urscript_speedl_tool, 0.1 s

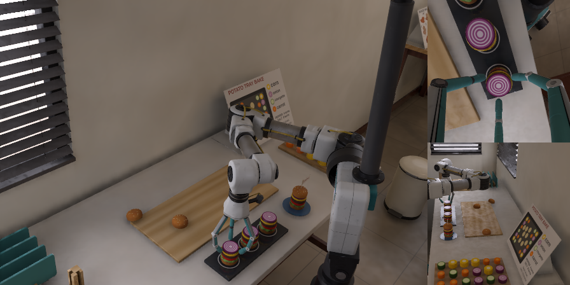R 148 1035 1004, 0 100 0, -2 0 -100, 61, tips 0 -37 199, 32 18 199, -31 18 199. Base. Camera 1113, 5 54 84, 100 -9 0

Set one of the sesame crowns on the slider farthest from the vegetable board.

speedl(in_tool([-0.003, -0.005, -0.006, 0.00, 0.00, 0.00]), a=5)
rq_move(160)
set_thumb([0.000, -0.020, 0.000])
set_index([0.007, 0.013, 0.000])
set_middle([-0.018, 0.008, 0.000])
set_base([0.000, 0.000, 0.00])
